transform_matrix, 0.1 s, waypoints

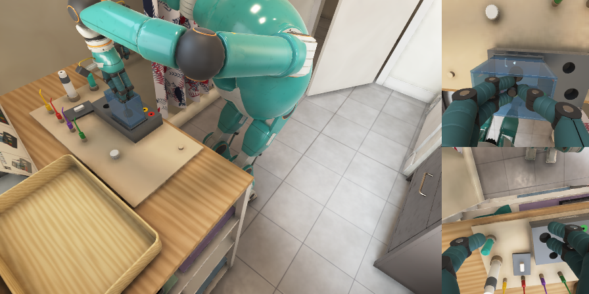R 416 -226 1004, 0 0 -100, -11 99 0, 78, tips 0 -47 143, 12 48 144, -12 48 144. L 489 -25 979, -4 7 -100, 21 -97 -8, 2, tips 0 10 144, 12 -9 146, -12 -10 146. Base. Camera 646 604 1451, -43 -49 -76, -78 62 4
right matrix: -0.993 -0.115 -0.004 0.416 -0.115 0.993 -0.001 -0.226 0.004 -0.001 -1.000 1.004; gripper: 0.078; thumb: 0.000 -0.047 0.143; index: 0.012 0.048 0.144; middle: -0.012 0.048 0.144
left matrix: 0.976 0.214 -0.044 0.489 0.217 -0.973 0.073 -0.025 -0.027 -0.081 -0.996 0.979; gripper: 0.002; thumb: 0.000 0.010 0.144; index: 0.012 -0.009 0.146; middle: -0.012 -0.010 0.146
base: 0.000 0.000 0.000

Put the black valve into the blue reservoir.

right matrix: -0.993 -0.115 -0.004 0.415 -0.115 0.993 -0.001 -0.225 0.004 -0.001 -1.000 1.004; gripper: 0.126; thumb: 0.000 -0.075 0.145; index: 0.012 0.072 0.147; middle: -0.012 0.072 0.147
left matrix: 0.976 0.215 -0.043 0.489 0.217 -0.974 0.065 -0.025 -0.028 -0.073 -0.997 0.978; gripper: 0.000; thumb: 0.000 0.003 0.141; index: 0.012 -0.005 0.144; middle: -0.012 -0.004 0.144
base: 0.000 0.000 -0.001
